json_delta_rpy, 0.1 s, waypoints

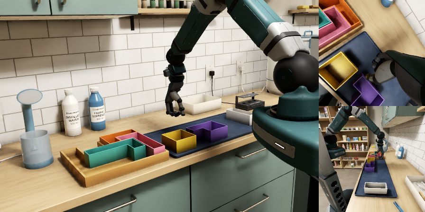R 284 -432 107, -34 50 -80, 45 -65 -61, 13, tips 15 37 124, 23 64 101, 5 66 108. Base. Camera 500 698 441, -11 -96 -25, -99 12 -4

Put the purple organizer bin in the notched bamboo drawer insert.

{"arm": {"position": {"x": -87.3, "y": -5.2, "z": -10.0}, "rotation": {"roll": 0.2, "pitch": 0.4, "yaw": 0.0}, "thumb": {"thumb_x": 0.4, "thumb_y": 0.8, "thumb_z": -0.4}, "index": {"index_x": 0.0, "index_y": -0.3, "index_z": 0.0}, "middle": {"middle_x": 0.0, "middle_y": -0.5, "middle_z": 0.0}}}
